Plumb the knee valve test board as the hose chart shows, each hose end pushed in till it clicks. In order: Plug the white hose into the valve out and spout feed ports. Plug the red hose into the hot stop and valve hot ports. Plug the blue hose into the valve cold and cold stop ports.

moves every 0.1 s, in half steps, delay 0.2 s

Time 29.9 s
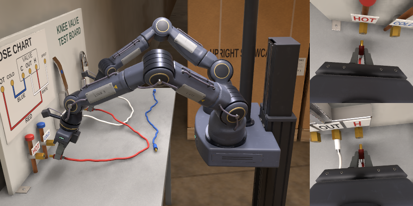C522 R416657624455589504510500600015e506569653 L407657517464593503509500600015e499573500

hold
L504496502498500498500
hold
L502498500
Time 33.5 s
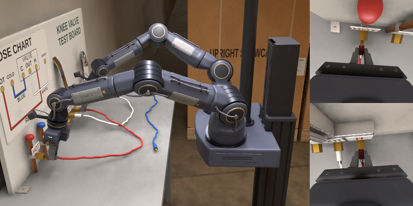C522 R407657625455589504509500600015e501576651 L401657517475597503509500600015e492581504

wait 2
L498496504
L504498502
hold
L502498504500502502500
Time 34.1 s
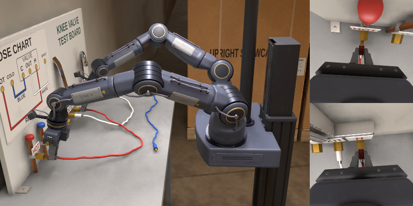C522 R407657625455589504509500600015e501576651 L401657517474597503509500600015e492581504

L494496503
L490496503
L488496503
hold
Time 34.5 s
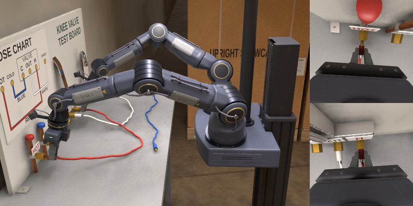C522 R407657625455589504509500600015e501576651 L401658517474597503510500600015e492581504

hold
L498494502e503502492
L504492500
hold
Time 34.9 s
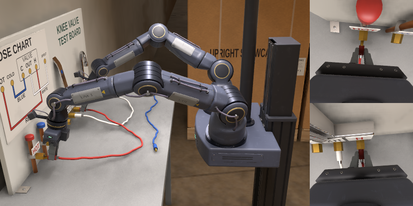C522 R407657625455589504509500600015e501576651 L401658517475597503510500600015e492581504

L502494502
L494496503
L490496503
L488496503
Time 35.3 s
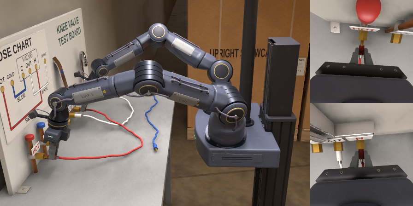C522 R407657625455589504509500600015e501576651 L401657517473596503510500600015e493580503

hold
hold
L498498500
L504500498
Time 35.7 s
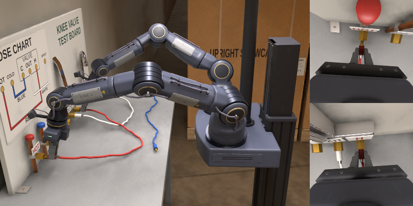C522 R407657625455589504509500600015e501576651 L401657517475597503510500600015e492582504

hold
L500498498
L494496499
L490496501
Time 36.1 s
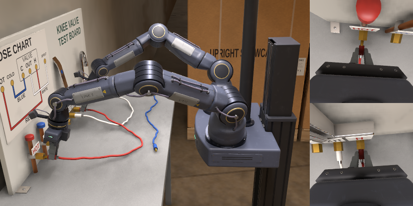C522 R407657625455589504509500600015e501576651 L401657517473596503510500600015e493580503

L488498501
hold
hold
hold
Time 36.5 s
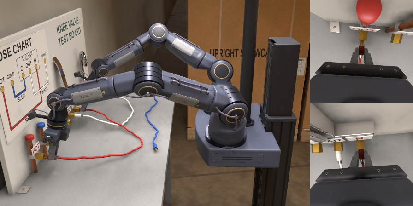C522 R407657625455589504509500600015e501576651 L401657517475597503510500600015e492582504

L498498502
L506498503
hold
L502496504
L494496501
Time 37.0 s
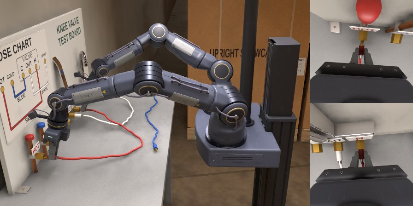C522 R407657625455589504509500600015e501576651 L401657517473596503510500600015e492580503

L490496503
L488496503
hold
hold
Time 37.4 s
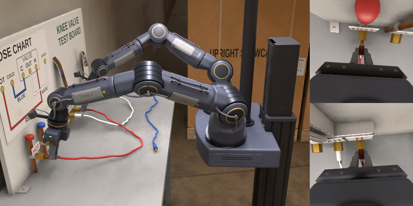C522 R407657625455589504509500600015e501576651 L401657518475597503510500600015e492582504

L498496500
L508496499
L510492499500500502500
L510492499
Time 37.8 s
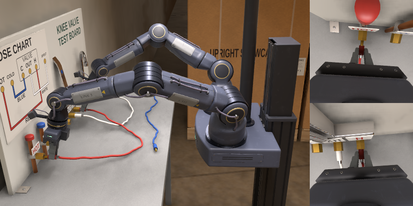C522 R407657625455589504509500600015e501576651 L401657518474596503510500600015e493580503

L504492500
L500496502
L496498504
L494498501
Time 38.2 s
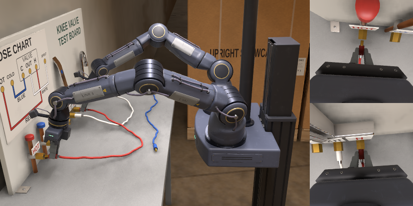C522 R407657625455589504509500600015e501575651 L402656517474596503510500600015e493579503

L496498502
hold
hold
L502496502500500500500
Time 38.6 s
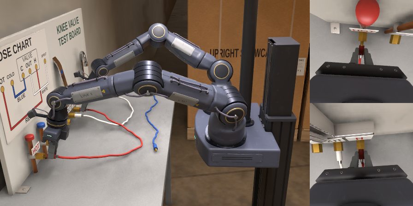C522 R407657625455589504509500600015e501575651 L401656518474596503510500600015e492581504

hold
hold
L490496503
L476496504
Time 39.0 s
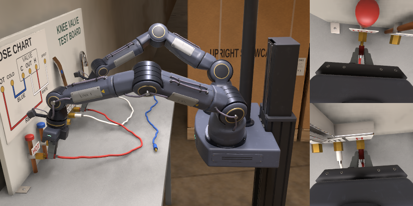C522 R407657625455589504509500600015e501575651 L401656518474597503510500600015e492581504

L467496505
L467496505
L472498503
L480496502
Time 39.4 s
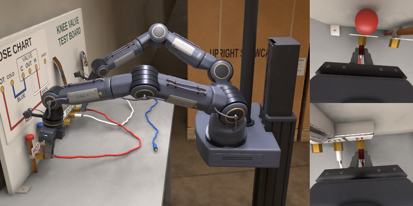C522 R407657625455589504509500600015e501576651 L397656518477597503510500600015e489585507

L494496501
L506496501
L510496501
hold
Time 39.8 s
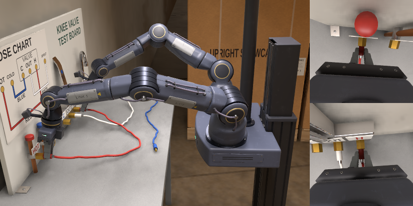C522 R407657625455589504509500600015e501576651 L397656518475597502510500600015e489585507

hold
R506498503500500500521 L506496503500500500521
hold
hold
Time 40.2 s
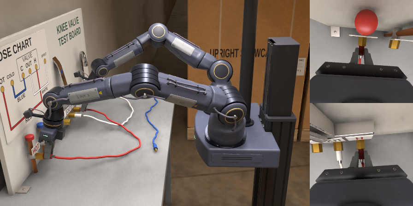C522 R407657625455589504509500600015e501575651 L397657518474596502509500600015e490584506

hold
R502498500 L506496501
hold
R502496500500502500500 L504496498
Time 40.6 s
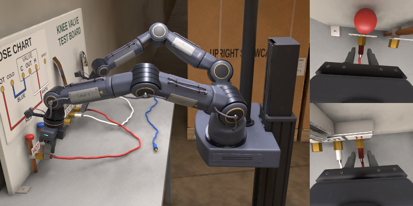C522 R408657625455589504509500600036e501575651 L398656518474596502509500600036e490583506

R514480499500508500500 L514480497500492500500
R528462501500516500500 L526462496498482502500
R546448506500524500500 L544448500498472504500
R556446519500530500500 L556446505498466504500
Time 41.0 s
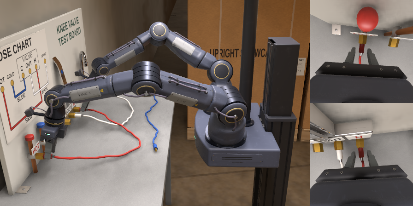C522 R409655625456589506513500599036e502574651 L400654518474596501505500600036e491582506

R562460540502534500500e541450508 L565460514496462504500
R565482560502536500500 L566480524496462502500e537446516
R567496577500536500500 L569494533496460502500e532452521
R569502581500536500500 L573502537496460504500e530458527
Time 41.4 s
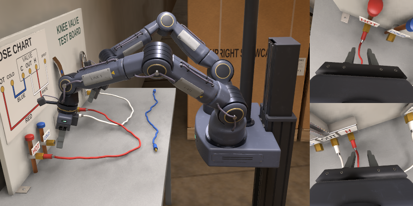C522 R421646630458589516535499594036e510563650 L411645519472596492480503598036e500567506

R568504583500536500500 L575504539496460504500e529460533
R569506581500534500500 L575506539498460504500
R570506585502536500500 L575506539498460504500
R570506583502536500500 L575506539496460502500
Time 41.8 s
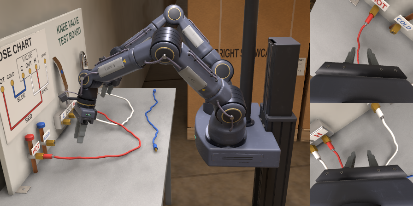C522 R436646649464589527560500580036e521554655 L428646528473594480450504586036e509555514

R569506581500534500500 L573506537496462502500
R569506581500534500500 L575506539496462504500
R571506581502536500500 L575504539496460504500
R571506581502536500500 L575504539498460504500
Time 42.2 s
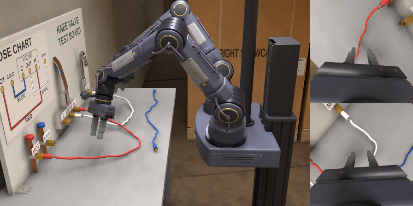C522 R449648665470589535576500564036e527550658 L441647535478593472430505572036e512551519

R571506581500536498500 L577506539498460504500
R569506581500534500500 L577508539496460504500
R569506577500534500500 L575508539496462502500
R571504579502536500500 L575506539498462502500
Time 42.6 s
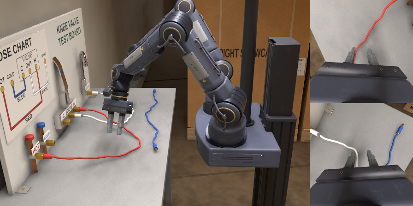C522 R463650682481589542591500542036e534547661 L457648544484592464413504548036e516547527

R571504579502536500500 L577506539498460504500
R569506577500534500500 L577506539496460504500e503498530
R569508577500532500500 L577506539496460504500
R565510573502530500500e512504521 L577508539498462502500
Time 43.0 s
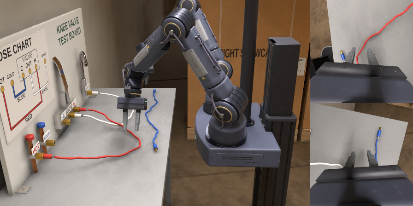C522 R478651699491588546598500518036e539546664 L473650552493591458402503521036e518545534

R553516559502526500500 L573514537498466502500
R536522542500518500500 L562520528498470502500
R523524530500510500500 L545528516498478502500
R516522520500506500500 L531532507500488502500
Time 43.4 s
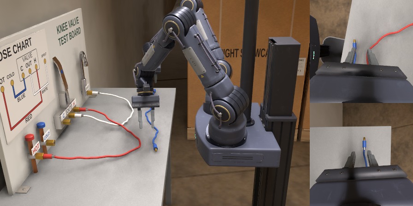C522 R490654714501588547600500497036e542546668 L488653561503589455400501495036e519545541

R509516513 L518526500500494500500
R504508504 L508514497
R502502500
hold
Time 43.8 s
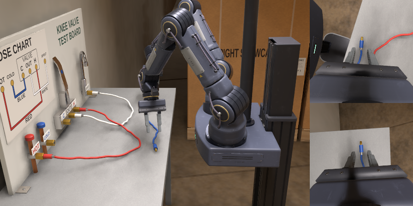C522 R492659718503588547600500493036e539549670 L493658563506589455401500486036e518547546

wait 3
R500498496 L500500496
R501498494
L500500496
hold
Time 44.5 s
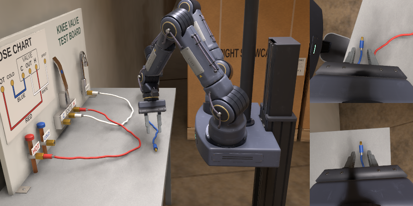C522 R492659718503588547600500493036e539549670 L493659562506589455401500486036e518547546

hold
R501518506 L503520488
R501538512500502500500 L504540480
R502546516 L504548476500502500500
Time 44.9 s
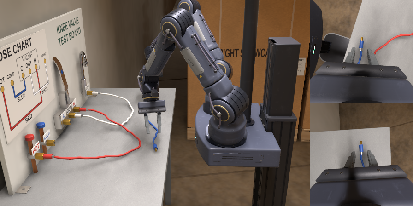C522 R492661718503588547600500494036e538550670 L493660561506589455401500487036e517547547

R502542516 L504544478e491514527
R505536515 L504538478e499510536
R503530512 L504530482e501510534
R501516508 L503516488e500506518
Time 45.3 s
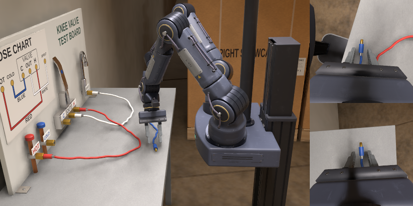C522 R492669721504588546600500493036e533554672 L494669557506589455401500487036e515550550

L502506496
hold
R502496496502500500464 L502498498500500500464
hold
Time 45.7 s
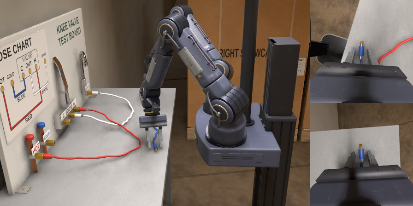C522 R492672723503588547600500493036e530556673 L494673556506589455401500487036e515551554

R500498498500500500500
hold
hold
hold
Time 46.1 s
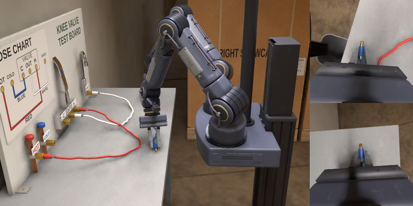C522 R492672723503588547600500492016e530556673 L494672556506589455401500487016e515551554

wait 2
R495482485500494500500 L494488497500506500500
R487462471500488500500 L486476495500514500500
R474436453500480500500 L477460492502524500500
R468422439500474500500 L471450491500530500500
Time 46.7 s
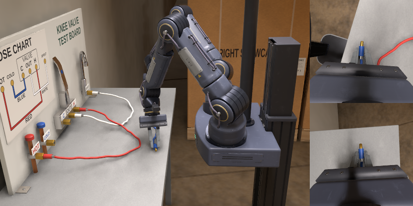C522 R491670721502588547600500495015e532554672 L493671556505589454400500490015e516550553

R464416434500472500500 L467444491500532500500
R462414432500472500500 L463442492500534500500
R459420428500470500500 L461446490500536500500
R455430421500468500500 L459452490500536502500
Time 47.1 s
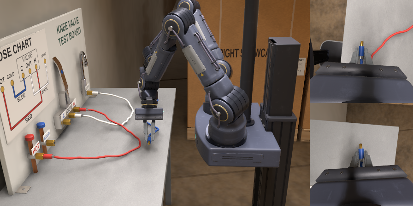C522 R485656711494588547599500512015e540547668 L487662554496589455400500509015e520546547

R450446411500468500500 L455458490500536502500
R447464407500468500500 L453466491500534500500
R441482398498468500500 L449472491500536500500
R443498398498470500500e467508489 L445478489500536500500
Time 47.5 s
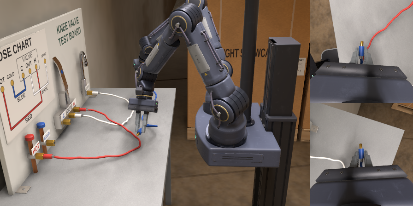C522 R476642695484588545594500534015e547542663 L478652553484589457406500534015e525542540

R445508398500470500500e459512488 L443484489500534500500
R445510400500470500500 L441490488502534500500
R444510396500470500500 L437496488502536500500
R444510396498472500500 L433502488500536502500
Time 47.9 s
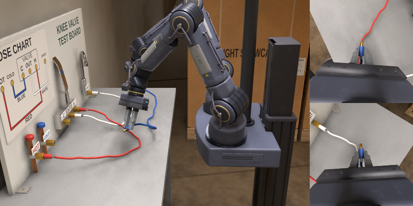C522 R462641671474588539582500557015e539544659 L465647550473589463420501560015e524542533

R445510400498472500500 L435504490500534502500
R443512398498470502500 L433504490500534500500
R445510398500470502500 L435504490500534500500
R445510398500470500500 L435506488502536500500
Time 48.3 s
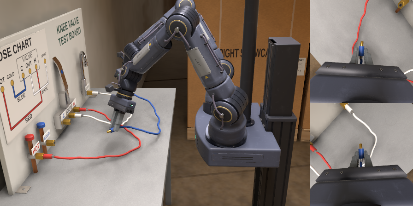C522 R450643649467589532569500573015e528548653 L450647548464589472438500579015e519544530

R445510398500470500500 L435504488502536500500
R446510396500470500500 L435504488500536500500
R445510398500470502500e449538467 L435504490500534500500
R445510398498470502500 L435504490500534502500
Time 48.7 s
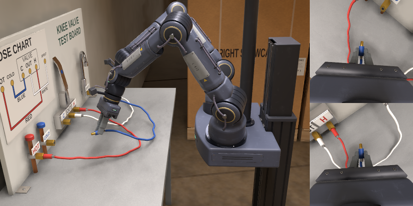C522 R438646627460589524551499586015e518554645 L436649545459589482461500592015e513549525

R447510401498472500500 L434504492502536502500
R447510401498472500500 L437504490500536500500
R447514405500472502500 L439510490500534500500
R450518417500474502500 L446518493500530500500
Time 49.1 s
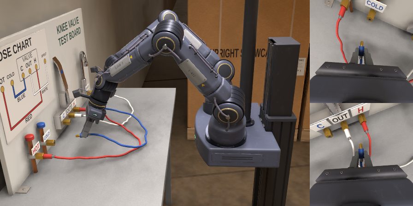C522 R426649606456589515531500595015e508563637 L421650543455589494486500599015e506556518

R458526440500476502500 L460524496500526500500
R467532467498480500500 L472528499500520502500
R477526488498488500500 L482522502
R484514500 L488512503500504500500
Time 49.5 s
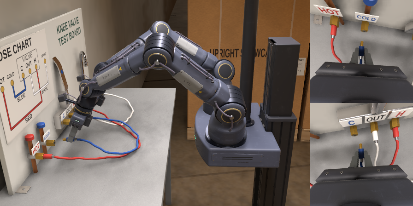C522 R416653591454589508515499599015e502571630 L412654542456590502505500600015e501563513

R492504501500498502500 L494502503
hold
hold
hold
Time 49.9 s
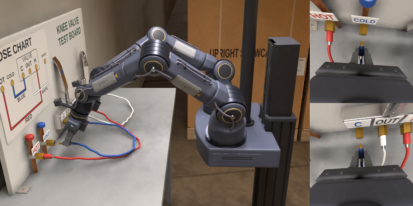C522 R412657589454589504510500600015e499576630 L408657542455589504510500600015e498567512

hold
hold
R504498502 L502496502e497506494
R504498504 L504496502
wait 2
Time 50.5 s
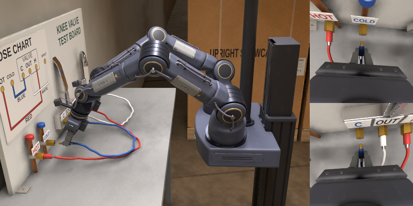C522 R412657589454588504509500600015e499575630 L408657542455589504510500600015e498567512

hold
L502498502
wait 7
L500496502
R492500501 L488496503
R484500500 L478498504
R482500502 L478500502
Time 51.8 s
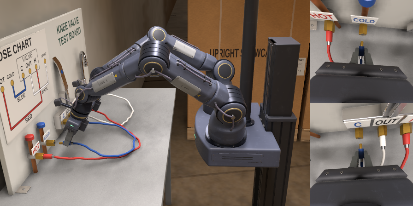C522 R412657589454588504509500600015e499575630 L408657542455589504510500600015e498567512

R484498502 L484498502500498502500
R488498503 L488496503
R492498501 L492498503
L496498502
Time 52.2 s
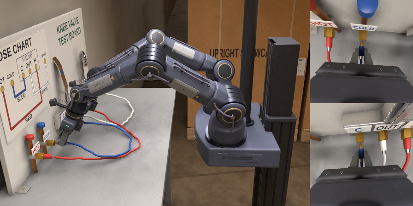C522 R408657590454589504509500600015e497578629 L403657542455589504509500600015e495570513

hold
hold
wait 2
R488498503 L486498503
R474498504 L474498504
